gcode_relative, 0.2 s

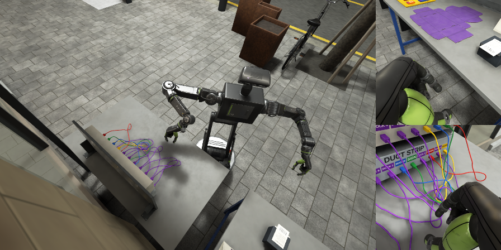R 355 -454 214, 40 -1 -92, -4 -100 -1, 19, tips 16 23 124, 15 70 125, 6 44 74, -10 40 66, -22 39 59. L 397 459 180, 40 -44 -80, -74 -67 0, 18, tips 15 -24 124, 15 -70 125, 7 -43 74, -10 -41 66, -21 -39 59. Base. Camera 952 -314 1310, -57 -3 -82, -16 98 8

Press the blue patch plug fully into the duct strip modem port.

T1 G91 G1 X-0.4 Y28.8 Z15.4 A0.0 B1.7 C3.1 S18.6
T2 G91 G1 X0.0 Y0.0 Z0.0 A0.0 B0.0 C0.0 S17.5
